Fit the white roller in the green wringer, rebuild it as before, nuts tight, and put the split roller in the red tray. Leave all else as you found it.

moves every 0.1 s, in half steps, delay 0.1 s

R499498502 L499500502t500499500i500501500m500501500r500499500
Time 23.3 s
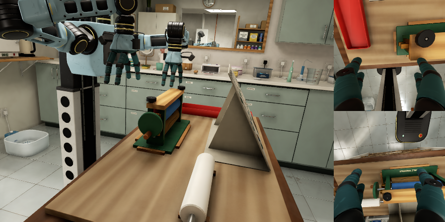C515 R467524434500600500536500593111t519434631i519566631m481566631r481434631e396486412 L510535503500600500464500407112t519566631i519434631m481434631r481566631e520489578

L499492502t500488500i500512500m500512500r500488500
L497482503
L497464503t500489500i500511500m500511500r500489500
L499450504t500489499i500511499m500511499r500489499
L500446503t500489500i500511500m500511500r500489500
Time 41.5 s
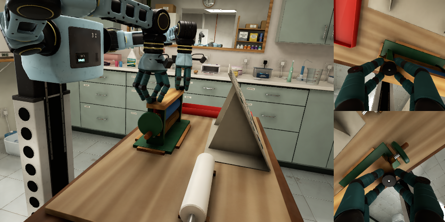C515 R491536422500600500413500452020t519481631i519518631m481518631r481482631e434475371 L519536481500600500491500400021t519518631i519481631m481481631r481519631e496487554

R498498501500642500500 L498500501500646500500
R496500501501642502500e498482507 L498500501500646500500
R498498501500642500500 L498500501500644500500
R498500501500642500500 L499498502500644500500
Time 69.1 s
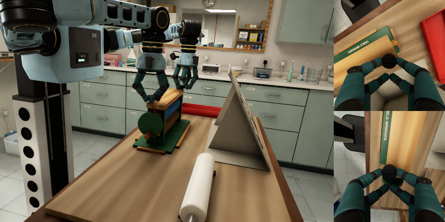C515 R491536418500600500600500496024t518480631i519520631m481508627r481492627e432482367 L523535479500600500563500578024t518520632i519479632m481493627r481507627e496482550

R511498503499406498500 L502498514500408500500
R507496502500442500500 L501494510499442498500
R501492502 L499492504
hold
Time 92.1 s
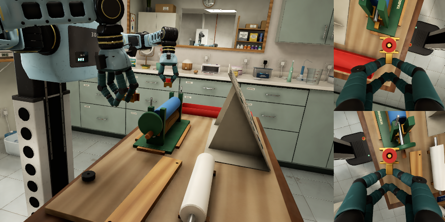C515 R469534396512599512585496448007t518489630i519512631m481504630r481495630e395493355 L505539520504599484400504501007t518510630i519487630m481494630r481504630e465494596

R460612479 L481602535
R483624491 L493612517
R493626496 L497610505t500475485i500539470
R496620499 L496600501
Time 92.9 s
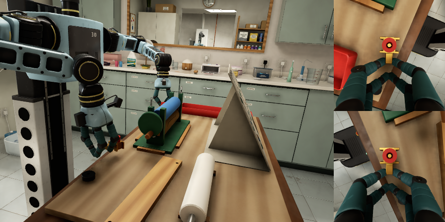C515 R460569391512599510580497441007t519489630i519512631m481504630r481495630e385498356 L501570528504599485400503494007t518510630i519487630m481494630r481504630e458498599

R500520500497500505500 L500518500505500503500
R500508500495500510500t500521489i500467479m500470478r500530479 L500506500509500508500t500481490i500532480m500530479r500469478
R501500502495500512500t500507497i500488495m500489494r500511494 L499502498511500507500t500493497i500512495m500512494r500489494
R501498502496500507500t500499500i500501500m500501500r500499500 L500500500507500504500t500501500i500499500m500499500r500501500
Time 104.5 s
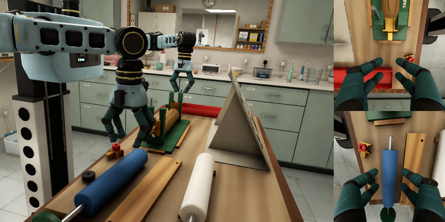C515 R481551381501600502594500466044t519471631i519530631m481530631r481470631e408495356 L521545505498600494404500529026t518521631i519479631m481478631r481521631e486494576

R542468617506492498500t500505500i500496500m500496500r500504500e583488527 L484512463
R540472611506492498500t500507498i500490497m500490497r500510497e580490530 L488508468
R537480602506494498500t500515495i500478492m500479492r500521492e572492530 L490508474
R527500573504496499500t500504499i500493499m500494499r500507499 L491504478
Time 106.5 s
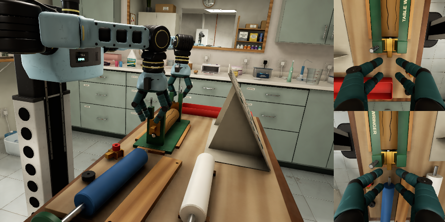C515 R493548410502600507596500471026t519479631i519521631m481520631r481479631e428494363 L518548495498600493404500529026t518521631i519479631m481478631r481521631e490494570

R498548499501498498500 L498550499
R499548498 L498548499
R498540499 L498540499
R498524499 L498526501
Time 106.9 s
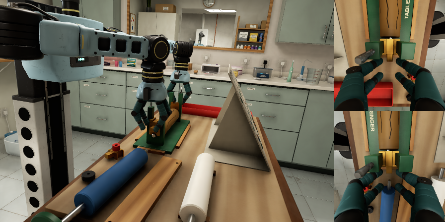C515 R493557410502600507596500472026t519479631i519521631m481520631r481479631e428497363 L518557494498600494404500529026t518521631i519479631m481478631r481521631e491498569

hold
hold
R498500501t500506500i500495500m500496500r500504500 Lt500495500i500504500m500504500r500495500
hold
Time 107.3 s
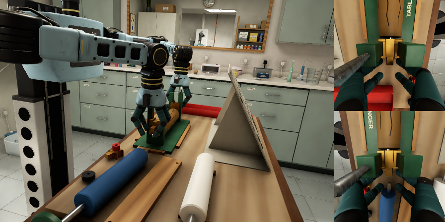C515 R493559410502600507596500472026t519479631i519521631m481520631r481479631e428498363 L518559494498600493404500529026t518521631i519479631m481479631r481521631e491498569

Rr500504500 Lt500495500i500504500m500504500
Rt500506499i500495500m500496500r500504500 Lt500495500i500504500m500504500r500495500
Rt500506499i500495500m500496500r500504500 Lt500495500i500504500m500504500r500495500
Rt500505500r500504500 Lt500495500i500504500m500504500
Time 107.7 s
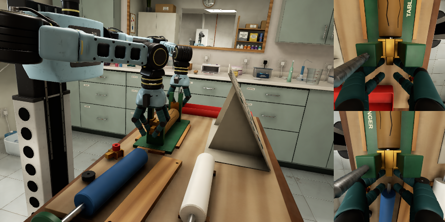C515 R493559409502600507596500472015t519485631i519516631m481517631r481483631e428498363 L518559494498600493404500529016t518515631i519483631m481483631r481516631e491498569

Rt500499500i500501500m500496500r500504500 Lt501500500i500504500m500504500r500495500
Ri500500499m500496501r500504501 Lt500501500i500502500m500504500r500495500
Rr500504500 Li500499500m500504500r500495500
Rm500496500r500505500 Lm500504500r500495500
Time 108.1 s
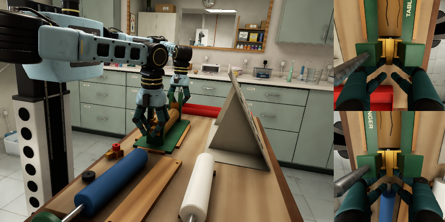C515 R493559410502600507596500472013t519486631i519516631m481512631r481488631e428498363 L518559494498600493404500529012t519514632i519486631m481487631r481511631e491498569

Rm500495500r500506500 Lm500504500r500495500
Ri500501501m500494500 Lm500504500
Ri500501500m500497500r500502500 Lm500502500
Rt500512495i500483493m500484491r500516491 Lt500488495i500517493m500515493r500485492
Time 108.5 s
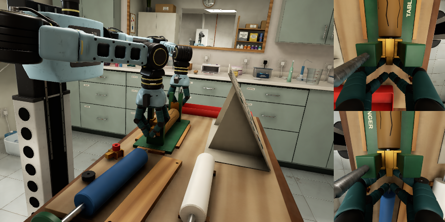C515 R493559410502600507596500472013t519486631i519515631m481508631r481493631e428498363 L518559494498600493404500529014t518515631i519484631m481491631r481506631e491498569

Rt500522489i500468482m500470479r500530479 Lt500477488i500532482m500530480r500470479
Rt500529482i500460471m500462467r500539467 Lt500471482i500540471m500538469r500462467
Rt500527484i500461472m500463469r500537469
Lt500473484r500464469
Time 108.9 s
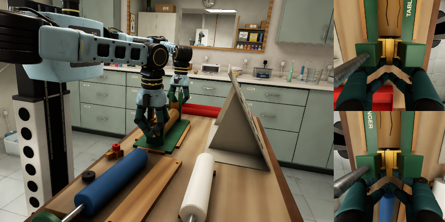C515 R493559409502600507596500472007t519489629i519512630m481505630r481495630e428498363 L518559494498600494404500529007t518511630i519488630m481494630r481503630e491499569

Li500538472
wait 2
R498500499515502493500 L499498502484498501500
R497498497525502486500 L499498502470498503500
R497490497525502486500 L499488502470498503500
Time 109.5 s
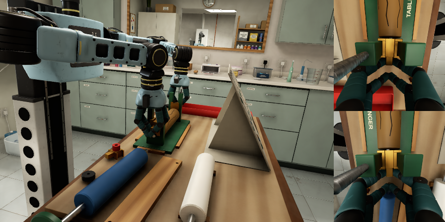C515 R493559409504599511596499472007t519489630i519512630m481505630r481495630e427498362 L518559494498599489404501529007t518511630i519488630m481494630r481503630e490499570

R498478499 L499476502
R498464499 L498462501
R498452501 L498452501
R498446501 L498446501
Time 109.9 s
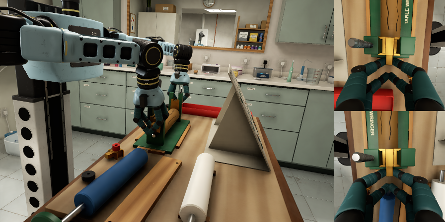C515 R493556409509598519596497471007t519489630i519512630m481505630r481495630e422498360 L518556494497598479404503528007t518511630i519488630m481494630r481503630e487499575

R498444501 L498444501
R498444499 L498444501
R498444499 L498444501
R498444499e502492501 L498444501e503476495
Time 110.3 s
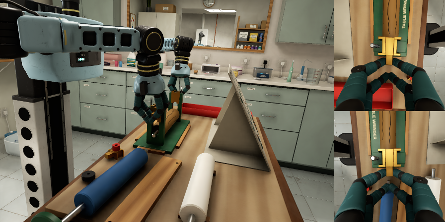C515 R493546409509598519596497471007t519489630i519512630m481505630r481495630e421495360 L518546494497598479404503528007t518511630i519488630m481494630r481503630e487496575

R498444501e503476503 L498444501
R498444501 L498444501
R498440501 L497444503
R494432500 L483448507
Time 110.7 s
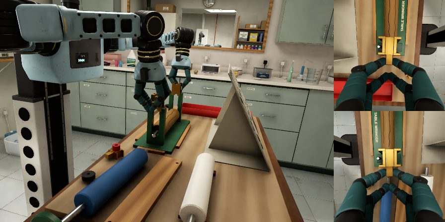C515 R493538409509598519596497471007t519489630i519512630m481505630r481495630e422493360 L518538494497598479404503528007t518511630i519488630m481494630r481503630e487494575

R486426502 L464458513
R451440511 L436472522500500500500
R416466519 L413492531e465496544
R391504527 L404520536502500499500e458502553
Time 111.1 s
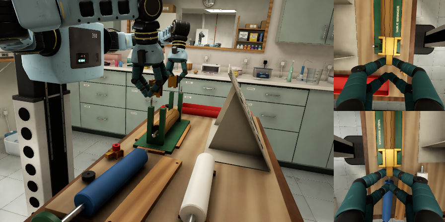C515 R489528410509598519596497471007t519489629i519512630m481505630r481495630e421489360 L512532497497598479404503528007t518511630i519488630m481494630r481503630e485492577

R389536526498500501500 L407548532
R416574519 L434578522
R449604511 L462598514
R477622507 L485610507
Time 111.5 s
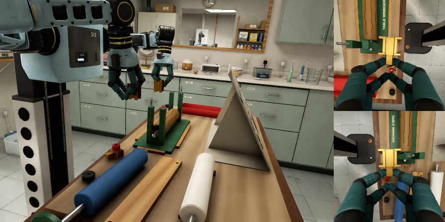C515 R473535414510598518596496471007t519489629i519512630m481505630r481495630e409491356 L498541502498598480404504528007t518511630i519488630m481494630r481503630e479493585

R490628503 L495612504t501474485i499539471
R494626502 L494608502
R494618502 L494596502
R494598502 L494578502
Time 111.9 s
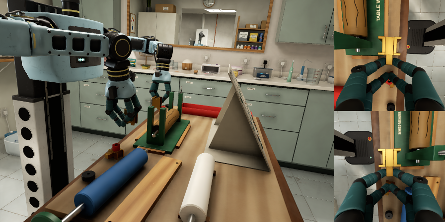C515 R471556414509598518596497471007t519489629i519512630m481505630r481495630e407497356 L497560502497598480404503528007t518511630i519488630m481494630r481503630e478499586

R496576501 L496558501
R498554501e507510502 L498542501
R498538501 L498528501
R498518501491498505500 L498514501510502499500
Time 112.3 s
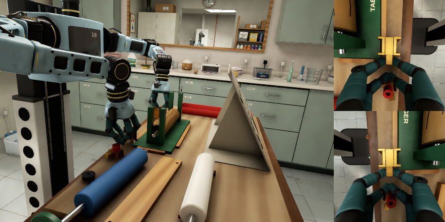C515 R471569414509598518596497471007t519489629i519512630m481505630r481495630e408502356 L497570502497598480404503528007t519511630i519488630m481494630r481503630e478502586

R498506501483498512500t500520490i500469481m500471479r500530479 L498502499521502500500t500480489i500531480m500529479r500471478e532498467
R501498502483498512500t500507497i500488495m500489494r500511494 L499498498521500500500t500493497i500512495m500511495r500489494
R501496502488500508500t500499500i500501500m500501500r500499500 L499496498515500500500t500501500i500499500m500499500r500501500
Rt500497500i500503500m500503500r500497500 Lt500503500i500497500m500497500r500503500
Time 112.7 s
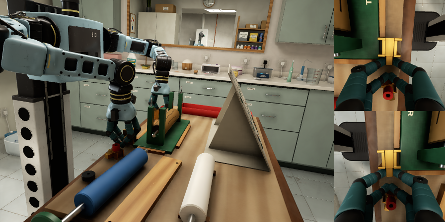C515 R471571414503599510596500472008t519488630i519513630m481505630r481495630e413502357 L497571502497599490404500529008t518512630i519487630m481493630r481504630e482503582

Rt500496500i500505500m500505500r500495500 Lt500504500i500495500m500495500r500505500
Rt500491500i500510500m500513500r500487500 Lt500509500i500490500m500489500r500514500
Rt500491501 Lt500509501m500489501r500514501
Rt500496501i500504501m500510501r500490501 Lt500504501i500496501
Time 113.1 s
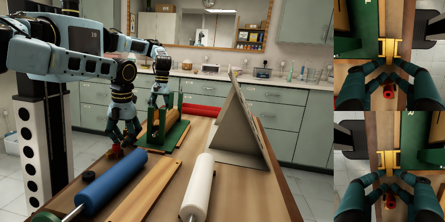C515 R471571414502600509596500472022t519482630i519519630m481513630r481487631e415502358 L497571502497600491404500529022t518519630i519481630m481486630r481512631e483502580

Ri500500501
R498492501r500497500 L498490501r500503500
R498476501 L498472501i500501500
R498452501m500501500 L498440501m500499500
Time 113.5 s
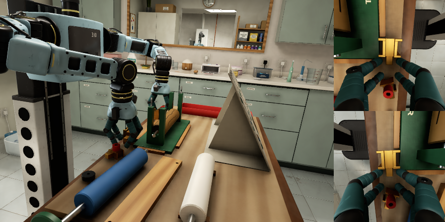C515 R471570414502600509596500472026t519479631i519522631m481520631r481480631e415502358 L497570502497600491404500529026t518521631i519478631m481480631r481520631e483502580

R498424501 L498408501
R505402494t500488500i500511500m500512500r500488500 L498382501
R514392485t500478500i500521500m500522500r500479500 L498366501
R534404467498500499500t500480500m500520500 L498360494e507450489
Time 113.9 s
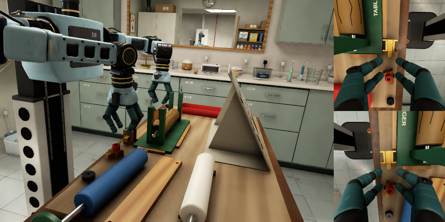C515 R472558414503600509596500472034t519474631i519525632m481525631r481475631e414498357 L497555502498600491404500529026t518521631i519479631m481479631r481521631e482499581

R556430443495500497500 L502360485
R574460427495500497500 L510378457502500499500t500512500i500489500m500488500r500512500
R585482415493500496500e526488509 L522410422506500500500t500521500i500479500m500479500r500521500
R588496412493500496500 L531446390508500500500
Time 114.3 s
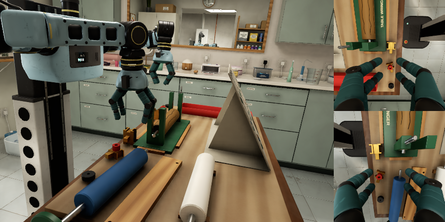C515 R481546405504600507596498472067t519458631i519541631m481541631r481459631e415495358 L498533498498600492404501528035t518526631i519475631m481475631r481525631e484491579

R590504410493500496500 L537474369510500497500
R590504410493500496500 L538496363510500497500
R590504410492500494500 L536516366509500495500
R590504410492500494500 L530546386507500496500t500501500e525504375
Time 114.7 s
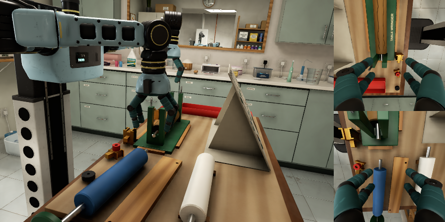C515 R497547390505600504596496472068t519458631i519542631m481542631r481458631e421494360 L505529477498600498404499529066t518541631i519459631m481459631r481541631e495486557

R588504410492500494500 L520586421m500499500e514522416
R588506412492502494500 L511616455
R589508414492502494500 L505630484
R583522422492500494500 L501624498
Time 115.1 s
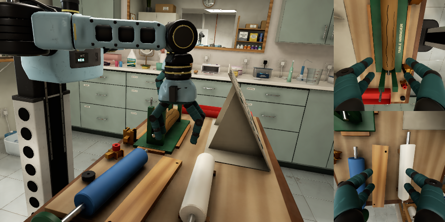C515 R512547374507600501596493472068t519458631i519542631m481542631r481458631e430494364 L509543464499600501404499529068t518542631i519458631m481458631r481542631e498488540

R569546433492500494500 L499606502
R548560452 L499584502
R527560471 L498566501
R510546486 L498546501
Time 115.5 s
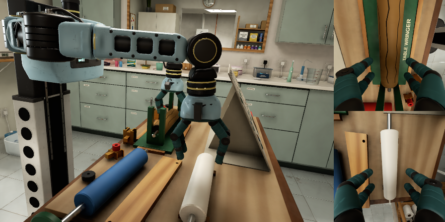C515 R523554364509600498596491472068t519458631i519542631m481542631r481458631e440497371 L509560464500600500404500528068t518542631i519458631m481458631r481542631e499496539

R501528498
L497510503
hold
hold
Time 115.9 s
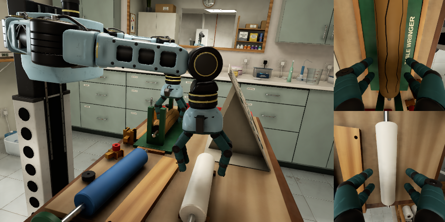C515 R524559363510599497595490472068t519458631i519542631m481542631r481458631e442499373 L509564464500600500404500529068t518542631i519458631m481458631r481542631e499499539

hold
R499512502
R497528503
R497540505
R497546505
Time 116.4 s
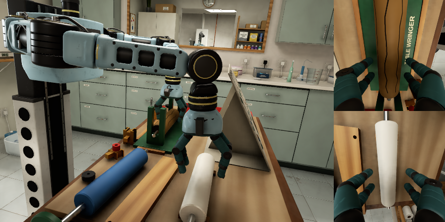C515 R524561363510599497595489472068t519458631i519542631m481542631r481458631e442500373 L509565464500600500404500529068t518542631i519458631m481458631r481542631e499499539

R497544505
R497540503
hold
R498512501
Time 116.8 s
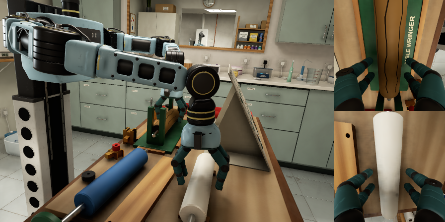C515 R524569363510599497595490472068t519458631i519542631m481542631r481458631e443503374 L509565464500600500404500529068t518542631i519458631m481458631r481542631e499499539

hold
Rt500506500i500495500m500495500r500506500 Lt500494500i500506500m500506500r500494500
Rt500512500i500489500m500489500r500512500 Lt500488500i500512500m500512500r500488500
Rt500512500i500489500m500488500r500512500 Lt500488500i500512500r500488500
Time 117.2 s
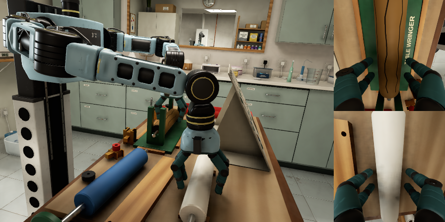C515 R524571363510599497595489472064t519460631i519540631m481540631r481460631e443504374 L509565464500600500404500529063t518539631i519460631m481460631r481540631e499499539

Rt500512500i500488500m500488500r500512500 Lt500488500i500512500m500512500r500488500
Rt500512500i500488500m500488500r500512500 Lt500491500i500512500m500512500r500488500
Rt500501500i500498500m500498500r500501500 Lt500499500i500501500m500502500r500498500
Rt500511496i500480494m500480494r500518495 Lt500488497i500519495m500519495r500482495
